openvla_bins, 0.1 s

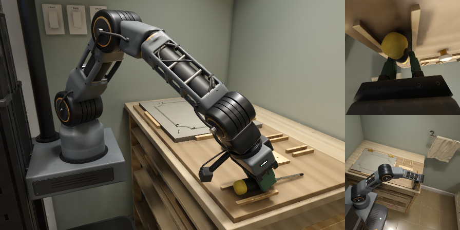R 198 139 560, 48 73 49, -38 -33 87, 32. Base. Camera 362, 1 -94 -33

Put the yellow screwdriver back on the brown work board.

128 128 128 128 128 128 124 128 128 128
